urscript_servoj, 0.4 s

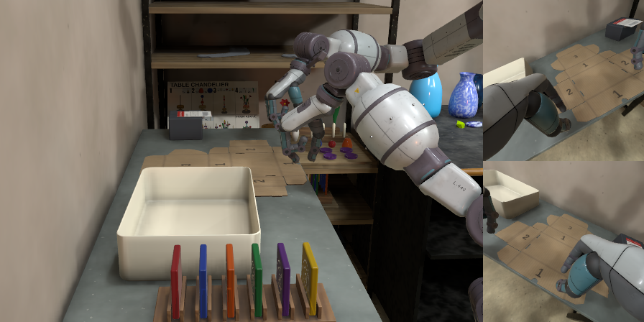R joints 50 53 -38 108 62 -69 27, 661 -247 94, -20 20 -96, 95 27 -14, 8, tips 21 38 153, 23 78 155, 8 54 93. L joints 38 14 -28 118 16 -99 45, 617 13 89, -13 -25 -96, -99 -6 14, 8, tips 22 -38 153, 24 -77 155, 8 -55 93. Torso joints 526. Base. Camera 650 1313 504, 9 -94 -32, -100 -10 1
servoj([0.8793, 0.9311, -0.6634, 1.8820, 1.0889, -1.2027, 0.4723]) # right
rq_move(239) # right
set_thumb([0.021, 0.038, 0.153]) # right
set_index([0.023, 0.078, 0.155]) # right
set_middle([0.008, 0.054, 0.093]) # right
servoj([0.6632, 0.2403, -0.4893, 2.0580, 0.2851, -1.7280, 0.7871]) # left
rq_move(238) # left
set_thumb([0.022, -0.038, 0.153]) # left
set_index([0.024, -0.077, 0.155]) # left
set_middle([0.008, -0.055, 0.093]) # left
set_torso([0.526])
set_base([0.000, 0.000, 0.0000])

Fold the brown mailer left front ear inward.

servoj([0.8102, 0.8929, -0.6931, 1.8428, 1.0110, -1.1233, 0.4708]) # right
rq_move(238) # right
set_thumb([0.021, 0.038, 0.154]) # right
set_index([0.023, 0.079, 0.155]) # right
set_middle([0.008, 0.055, 0.093]) # right
servoj([0.5878, 0.2541, -0.5049, 2.0008, 0.2467, -1.5948, 0.7751]) # left
set_thumb([0.022, -0.038, 0.154]) # left
set_index([0.024, -0.078, 0.155]) # left
set_base([0.000, 0.000, 0.0002])
